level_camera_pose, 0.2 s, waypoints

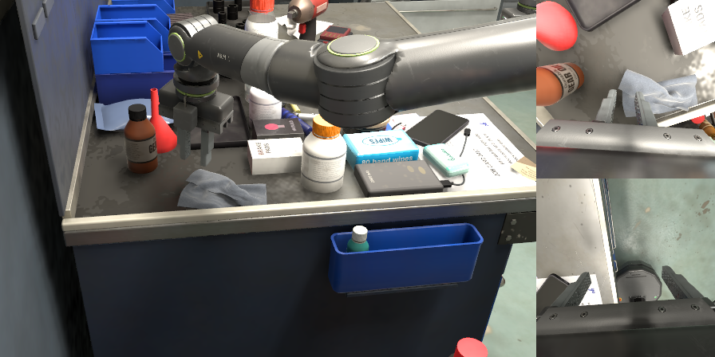R 548 504 1228, 0 100 0, 99 0 15, 110. L -109 534 884, -6 99 10, 92 9 -39, 28. Camera 1496, 1 55 84, 100 -3 0
R637626557500600500599500515110 L473634471494599510592509461028

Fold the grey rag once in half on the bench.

L472634472495599512583511445028
